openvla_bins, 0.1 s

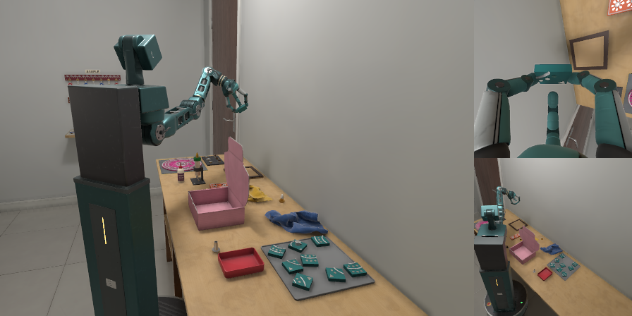R 22 -279 1636, 52 77 37, -78 24 58, 39, tips 0 -34 152, 31 18 152, -12 7 145. Base. Camera 1420, 2 -96 -29

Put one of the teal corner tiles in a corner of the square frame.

122 143 144 131 121 131 42 128 128 128 128 128 128 128 128 128 128 128 128
